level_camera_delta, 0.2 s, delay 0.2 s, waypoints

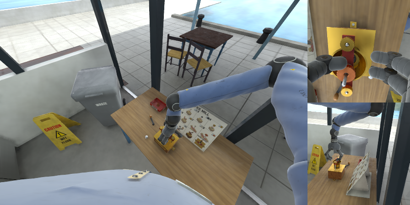R 98 768 314, -1 100 0, -72 -1 -70, 39, tips 0 -32 159, 15 30 160, -15 30 160. Camera 947, 0 77 64, 100 1 0

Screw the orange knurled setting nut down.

R504500530500470500498t500501500i500500500m500499501
